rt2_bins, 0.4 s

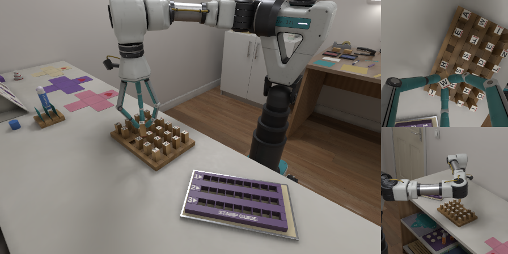R 601 -233 120, 0 -1 -100, -98 21 0, 17, tips 0 -16 199, 12 7 199, -13 8 199. Base. Camera 950 221 477, -66 -51 -56, -61 79 0

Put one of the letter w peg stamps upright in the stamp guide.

0 127 168 128 129 128 33 252 128 128 128 128 128 128 128 128 128 128 128 128
